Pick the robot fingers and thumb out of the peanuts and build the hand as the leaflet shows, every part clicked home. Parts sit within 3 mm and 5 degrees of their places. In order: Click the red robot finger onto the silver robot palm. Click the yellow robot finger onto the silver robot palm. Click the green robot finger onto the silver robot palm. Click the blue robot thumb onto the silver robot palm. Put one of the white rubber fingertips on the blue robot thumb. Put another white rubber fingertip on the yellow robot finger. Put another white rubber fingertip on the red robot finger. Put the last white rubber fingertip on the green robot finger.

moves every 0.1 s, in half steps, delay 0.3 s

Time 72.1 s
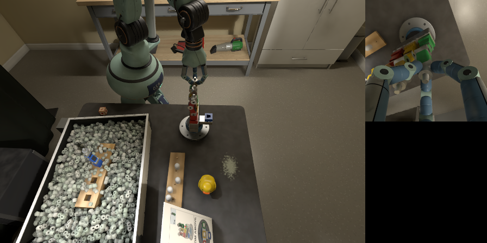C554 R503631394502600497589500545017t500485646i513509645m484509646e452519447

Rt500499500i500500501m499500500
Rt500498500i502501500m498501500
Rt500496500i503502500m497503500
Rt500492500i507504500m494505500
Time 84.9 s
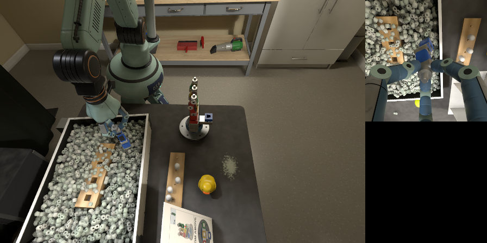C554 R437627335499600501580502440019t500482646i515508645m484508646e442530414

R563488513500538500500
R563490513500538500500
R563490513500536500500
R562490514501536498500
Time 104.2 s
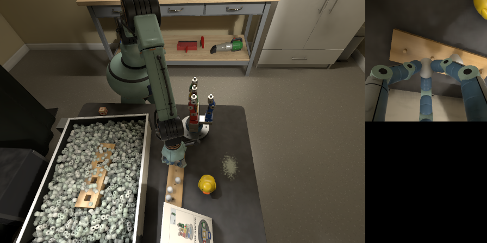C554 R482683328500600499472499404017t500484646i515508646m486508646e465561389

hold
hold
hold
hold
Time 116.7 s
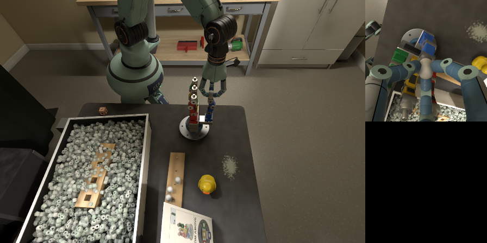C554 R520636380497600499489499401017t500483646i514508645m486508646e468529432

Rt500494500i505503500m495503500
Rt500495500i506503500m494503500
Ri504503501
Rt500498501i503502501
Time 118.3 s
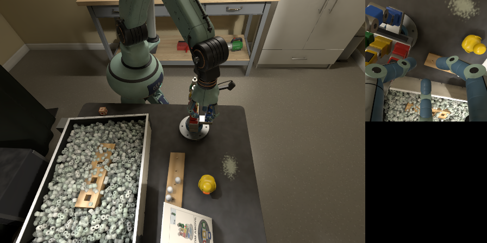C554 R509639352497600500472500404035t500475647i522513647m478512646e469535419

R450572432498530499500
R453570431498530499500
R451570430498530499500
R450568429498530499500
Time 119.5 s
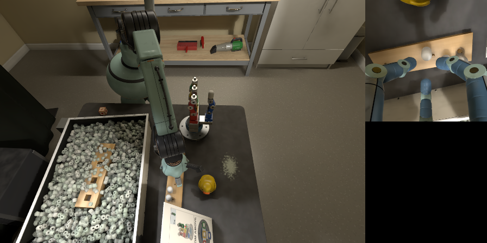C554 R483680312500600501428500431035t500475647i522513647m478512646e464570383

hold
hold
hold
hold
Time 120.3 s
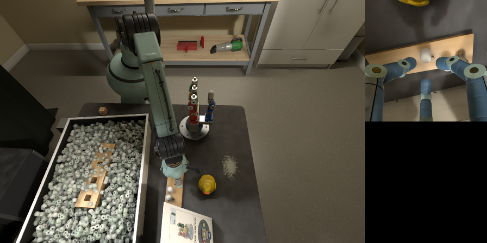C554 R483682312500600500428500431035t500475647i522513647m478512646e464572382

hold
hold
hold
hold
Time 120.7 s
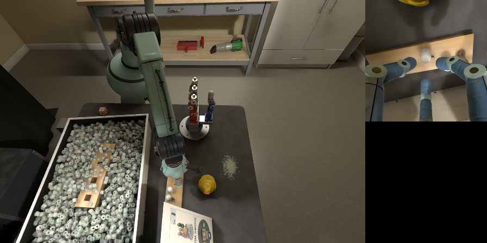C554 R483682312500600500428500431035t500475647i522513647m478512646e464572382

hold
hold
hold
hold
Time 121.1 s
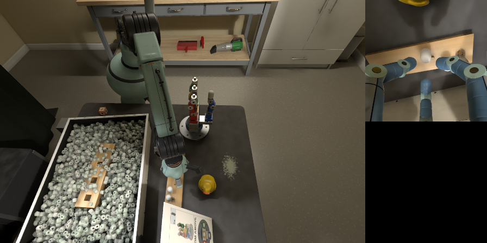C554 R483682312500600500428500431035t500475647i522513647m478512646e464572382

hold
hold
hold
hold
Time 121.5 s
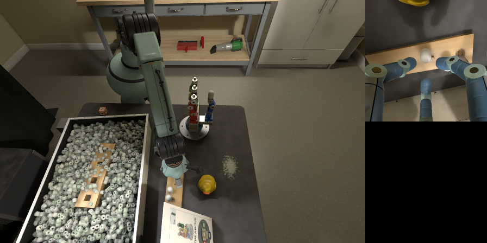C554 R483682312500600500428500431035t500475647i522513647m478512646e464572382

hold
hold
hold
hold
hold
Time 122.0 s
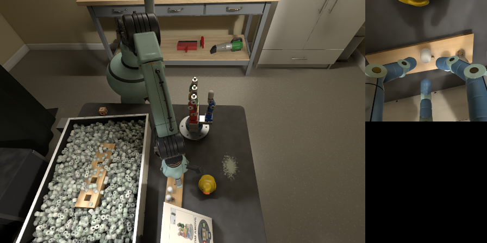C554 R483682312500600500428500431035t500475647i522513647m478512646e464572382

hold
hold
hold
hold
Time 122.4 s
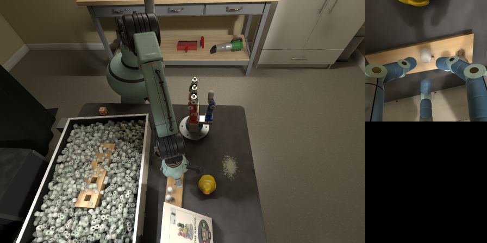C554 R483682312500600500428500431035t500475647i522513647m478512646e464572382

hold
hold
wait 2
R496518502498502499500
R492536505
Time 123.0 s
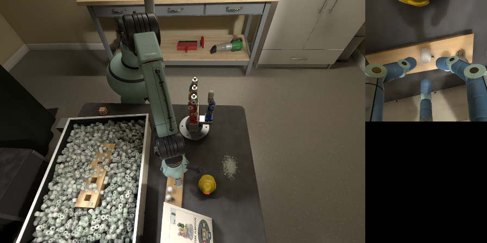C554 R483682312500600500428500431035t500475647i522513647m478512646e464572382

R492540505
R496534502
R499530502
R500524500
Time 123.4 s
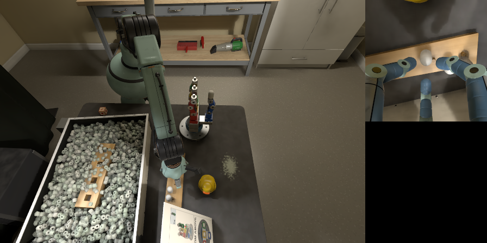C554 R482687312500600499427500431035t500475647i522513647m478512646e464573381

R500514500
hold
hold
R500500500
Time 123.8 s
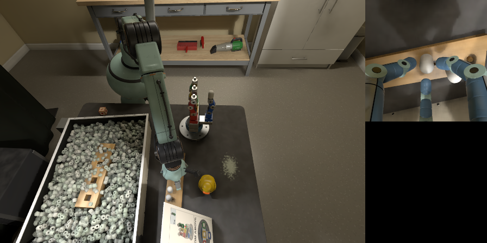C554 R482693313500600500427500431035t500475647i522513647m478512646e464577380

Rt500506500i494496500m505497501
Ri491495500m509495501
Rt500506500i495497500
Rt500506500i495497500
Rt500504498i497498498m503499498
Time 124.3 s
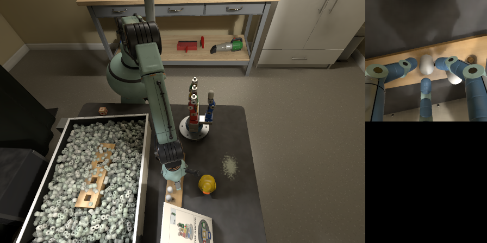C554 R482693313500600499427500431029t500478647i519511647m480511647e464577380

Rt500505497i492495496m505497496
R500498500i493494495
R500484500t500507498i492493496m505497498
R500468500m505498499
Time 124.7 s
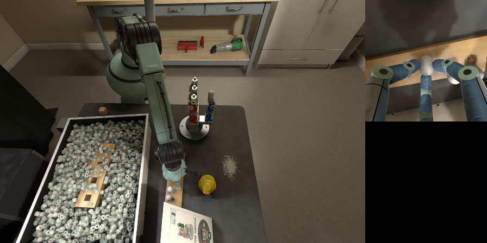C554 R482693313500600499427500431018t500482647i515510647m488507646e464577380

R500456500i493493497m504499499
R500454500t500506497
R500470500
hold
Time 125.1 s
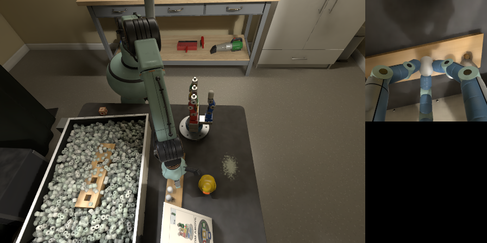C554 R482688313500600499427500431016t500482647i515510647m489506646e464575381

hold
hold
hold
hold
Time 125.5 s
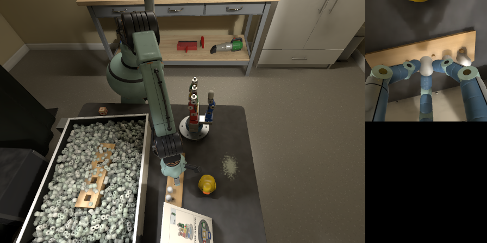C554 R482683313500600499427500431017t500482647i515510647m489507646e463571382

Ri493492496
hold
hold
hold
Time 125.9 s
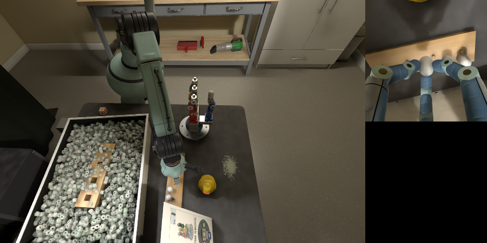C554 R482683313500600499427500431017t500482647i515510647m489507646e463571382

hold
hold
hold
Ri492492495m504499498
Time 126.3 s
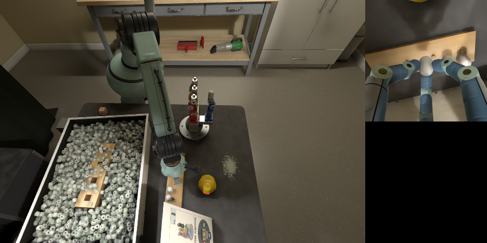C554 R482683313500600499427500431017t500482647i515509647m489507646e463571382

hold
Rt500507497
Ri491492495
Rm504498498
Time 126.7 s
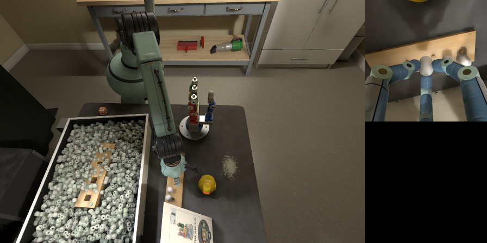C554 R482683313500600499427500431016t500482647i515509647m489507645e463571382

Ri491491495
Rm505498498
hold
Rt500508497
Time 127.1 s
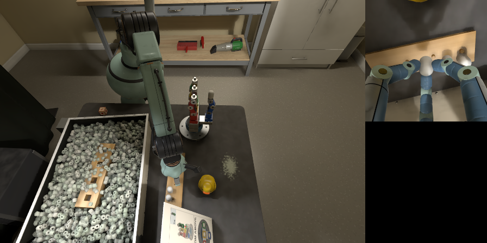C554 R482683313500600499427500431016t500482647i515509647m489507645e463571382

hold
hold
hold
hold
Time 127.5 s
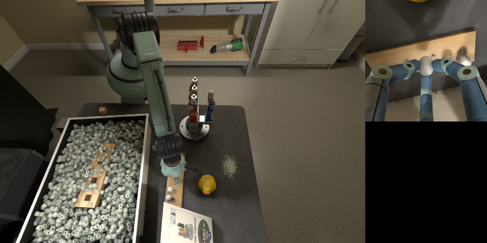C554 R482683313500600499427500431016t500482647i515509647m489507645e463571382

hold
hold
hold
hold
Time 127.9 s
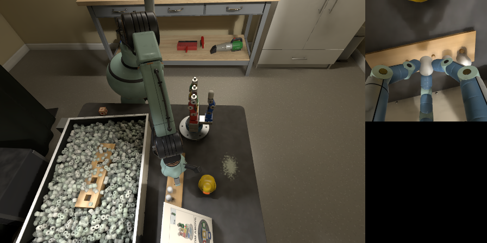C554 R482683313500600499427500431016t500482647i516509647m490507645e463571382

hold
Ri490491494m503498498
hold
hold
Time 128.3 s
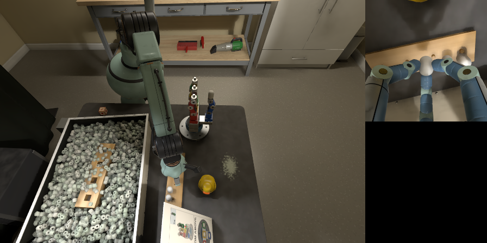C554 R482683313500600499427500431016t500482647i516509647m490507645e463571382

hold
hold
R505476510
R514450523
R525432539500498500500m504498498
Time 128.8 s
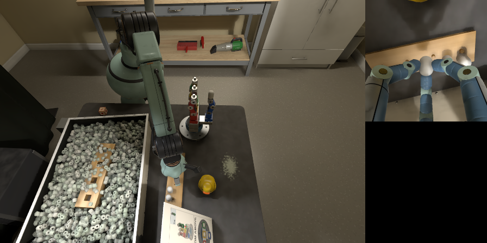C554 R482683313500600499427500431016t500482647i515509647m489507645e463571382

R532426550
R532422555502498501500t501509496i489491493
R529418556502498501500
R528416557500496500500
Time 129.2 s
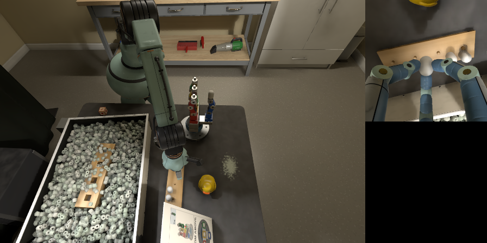C554 R486672319500600499428500431016t500482647i515509647m489507645e465559390

R527416556
R525416555502498501500
R522418556502498501500
R523420559502496501500
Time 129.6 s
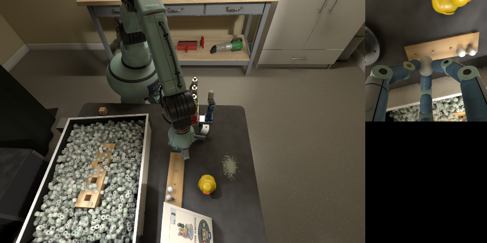C554 R491656329500600498429499429016t500482647i515509647m489506645e465548400

R522420560
R521422565502498501500
R522426567502498501500
R523430573502498501500
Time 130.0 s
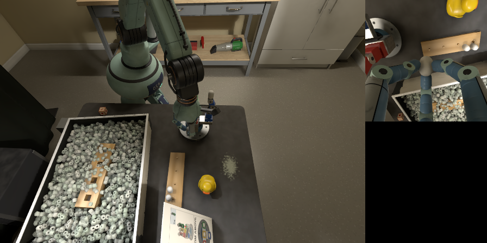C554 R496638342500600498431499428016t500482647i515509646m489506645e464536413

R523436577502496501500
R521446584
R521456588500498500500
R515478582
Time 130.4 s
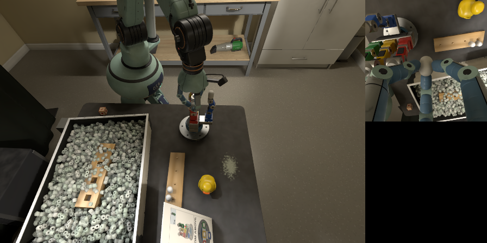C554 R501622357499600498432498427016t500482647i515509646m489506645e460527428

R508498571t501509496i490490494m504499499
R498516546
R489524519
R491518504
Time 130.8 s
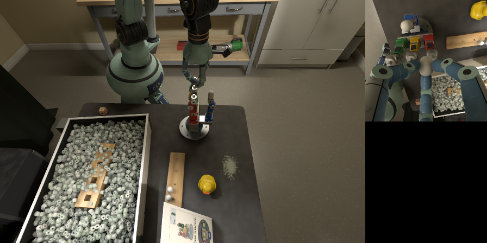C554 R505613375499600497433497425016t500482647i515509646m489506645e455521441

hold
hold
hold
hold
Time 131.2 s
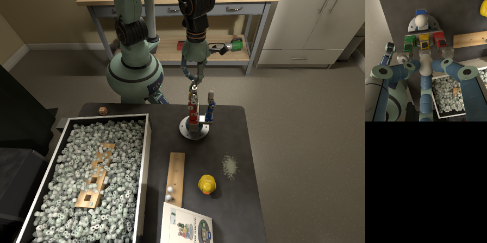C554 R504616381499600498433498426016t500482647i515509647m489507646e453520444

hold
hold
hold
R497506501
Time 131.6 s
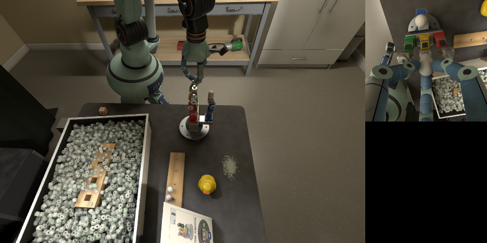C554 R504617381499600498433498426016t500482647i515509647m489507646e453520444

R494512501
R494514501
R494512501
R494510501
R494510501
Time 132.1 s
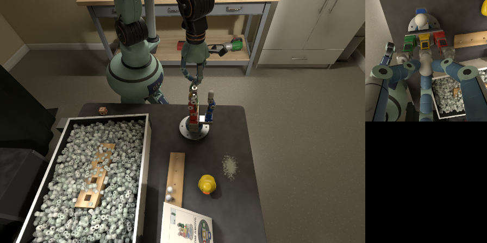C554 R503618382499600498433498426016t500482647i515509647m489507646e453520444

R497510501
R500508500
hold
hold
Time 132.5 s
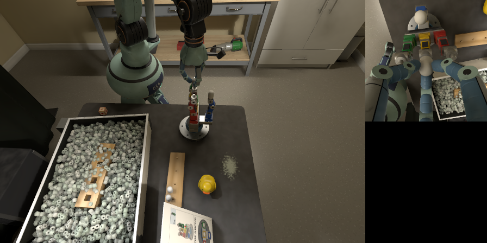C554 R502620382499600498433498426016t500482647i515509647m489507646e453520444

hold
R500514500
R500524500
R500526500
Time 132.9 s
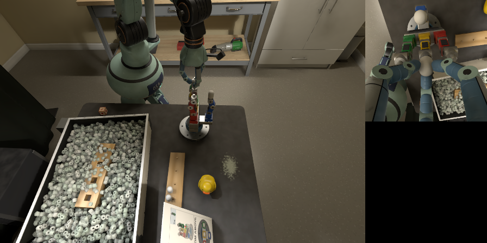C554 R502621382499600498433498426016t500482647i515509647m489507646e453520444

R500526500
R500518500
R500518500i490493495m507495495
hold
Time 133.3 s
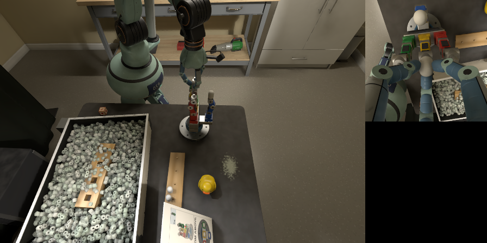C554 R502624382499600498433498426016t500483646i515509646m489507646e454521443

hold
hold
R500508500
R500502500
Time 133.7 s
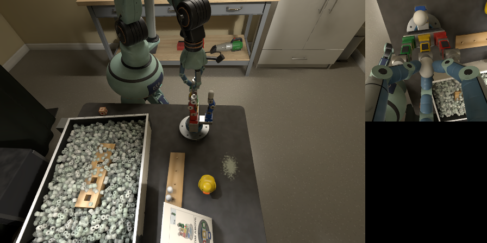C554 R502624382500600497433498426016t500484646i515510646m489507645e454521443

R500498500
R500496500
Rt500507497i491493496m505496497
Rt500506498i492494497m504497498
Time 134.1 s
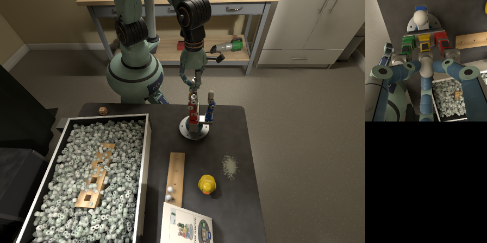C554 R502624382500600498433498425016t500483646i515510646m489507645e454521443

hold
hold
hold
hold
hold
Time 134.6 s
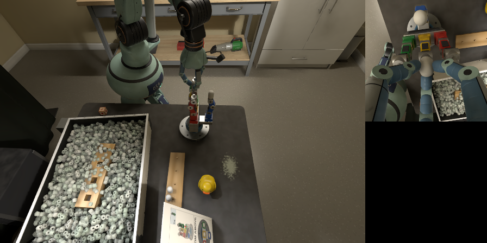C554 R502623382499600498433498426017t500483647i515510647m488507645e454521443

hold
hold
hold
hold
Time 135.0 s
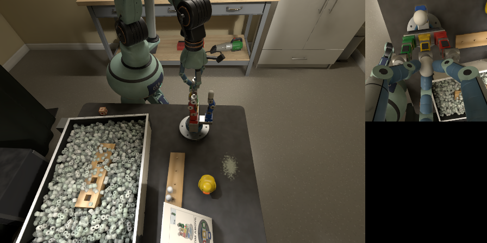C554 R502623382499600498433498425017t500483647i515510647m488507645e454521443

hold
hold
hold
hold
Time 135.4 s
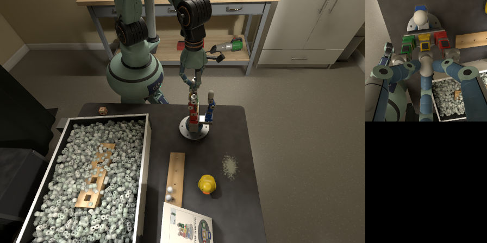C554 R502623382499600498433498425017t500483647i515510647m488507645e454521443

hold
hold
hold
hold
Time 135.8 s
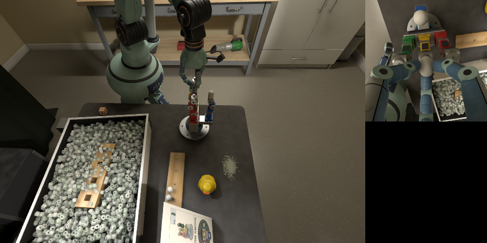C554 R502623382499600498433498425017t500483647i515510647m488507645e454521443

hold
Rm504498499
hold
hold
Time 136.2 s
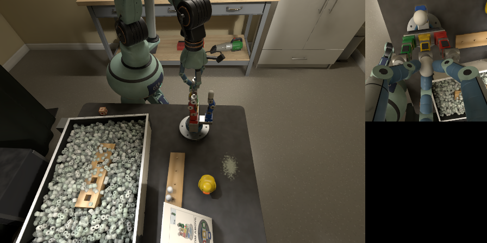C554 R502623382499600498433498425017t500483647i515510647m488507645e454521443

hold
hold
hold
hold
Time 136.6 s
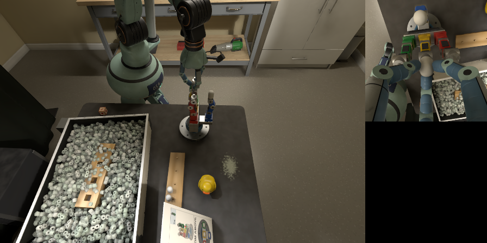C554 R502623382499600498433498426017t500483647i515510647m488507646e454521443

hold
hold
hold
hold
hold
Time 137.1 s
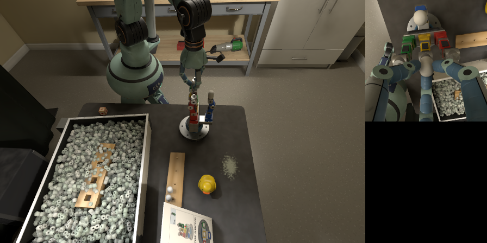C554 R502623382499600498433498426017t500483647i515510647m488507646e454521443

hold
hold
hold
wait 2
Rt500503499i496496498m502499499
